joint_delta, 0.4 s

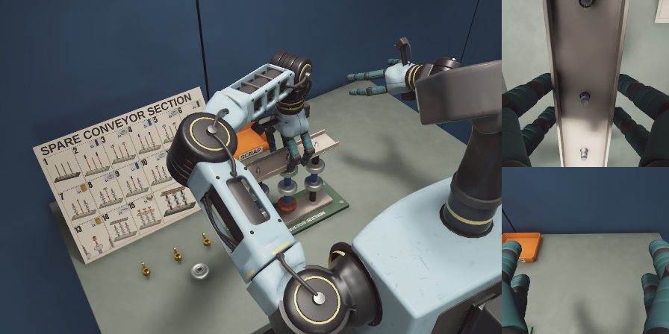R joints 40 66 -30 125 38 -62 136, 585 -271 284, 90 8 -44, 9 -100 -1, 112, tips 19 -66 131, 19 66 131, -19 66 131, -19 -66 131. L joints 114 14 -108 80 -65 83 66, 494 22 218, 0 0 -100, 100 9 0, 50, tips 18 32 130, 19 -33 131, -19 -33 131, -19 32 131. Torso joints 723. Base. Camera -214 439 941, 67 -30 -68, -44 -90 -4

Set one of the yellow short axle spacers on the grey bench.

R500500500501500500501490t500512500i500488500m500488500r500512500 L504503502501502505498485t500481495i500531490m500531490r500471491 B500500500
